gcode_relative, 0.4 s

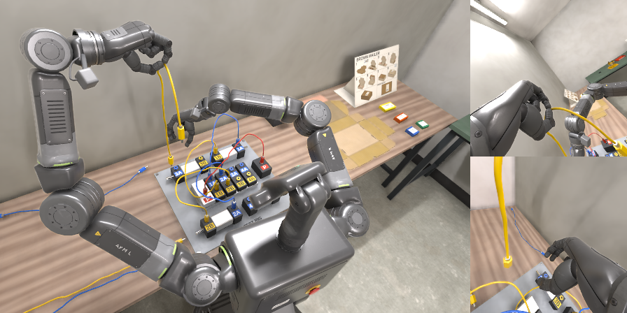R 498 141 1138, -19 23 -95, 78 63 0, 45, tips 15 17 124, 24 77 125, 6 77 125, -10 40 66, -21 39 60. L 389 185 1508, 15 -64 -75, -18 73 -66, 0, tips 18 -39 107, 19 -53 109, 6 -45 63, -10 -43 56, -22 -42 51. Base. Camera -171 291 1863, 56 -32 -76, -39 -92 10

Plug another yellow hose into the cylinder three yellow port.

T1 G91 G1 X-37.8 Y28.9 Z-4.2 A-1.8 B-1.7 C-0.4 S42.8
T1 M100 (thumb) 0.1 -1.9 -0.2
T1 M100 (index) -0.2 -1.7 0.0
T1 M100 (middle) 0.0 -0.8 0.0
T1 M100 (ring) 0.0 0.9 -0.2
T1 M100 (little) -0.3 0.1 -0.9
T2 G91 G1 X-0.3 Y0.3 Z0.0
